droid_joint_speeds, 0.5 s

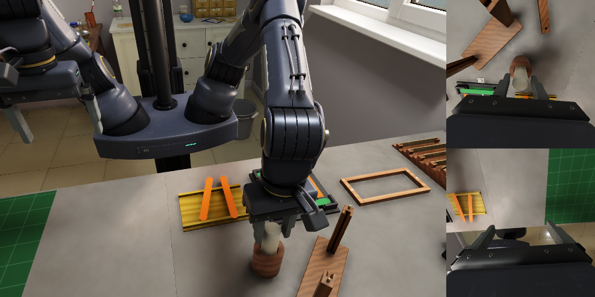R joints -3 10 14 98 -22 79 23, 401 -194 265, 0 0 -100, 0 -100 0, 110. L joints -9 51 -1 64 -21 70 16, 603 153 115, 0 0 -100, 0 -100 0, 44. Torso joints 482. Base. Camera 874 -10 547, -77 19 -61, 24 97 1

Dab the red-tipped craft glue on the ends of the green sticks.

[0.00, 0.00, 0.00, 0.00, 0.00, 0.00, 0.00, 0.00, 0.02, 0.05, -0.01, 0.04, -0.01, -0.09, 0.01, 0.60, 0.000, 0.000, 0.000, 0.000]
